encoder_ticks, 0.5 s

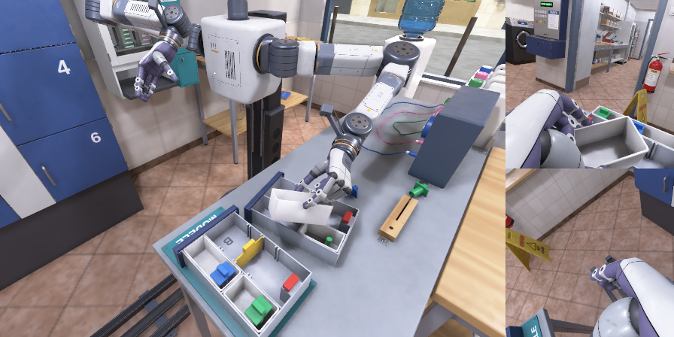R joints 113 23 -87 133 -114 90 3, 433 44 1171, 39 73 -56, 67 -64 -36, 96, tips 15 -12 123, 21 106 124, 4 106 125, -13 107 122, -28 104 102. L joints 88 126 -108 123 5 -8 128, 400 533 1030, 70 -36 -62, -63 -72 -29, 34, tips 14 -13 125, 15 -79 125, 6 -45 62, -10 -43 56, -22 -41 51. Torso joints 704. Base. Camera 767 709 1424, -58 -52 -62, -67 75 -1
3330,2313,1062,3563,746,3069,2084,96,15,-12,123,21,106,124,4,106,125,-13,107,122,-28,104,102,3052,3477,820,3451,2104,1963,3502,34,14,-13,125,15,-79,125,6,-45,62,-10,-43,56,-22,-41,51,704,0,0,2048

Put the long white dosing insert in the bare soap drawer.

3329,2314,1062,3563,746,3069,2083,96,15,-12,123,21,106,124,4,106,125,-13,107,122,-28,104,102,2719,3416,1064,3371,2113,2188,3519,19,15,-25,124,16,-67,124,6,-45,62,-11,-43,56,-21,-41,51,704,0,0,2048
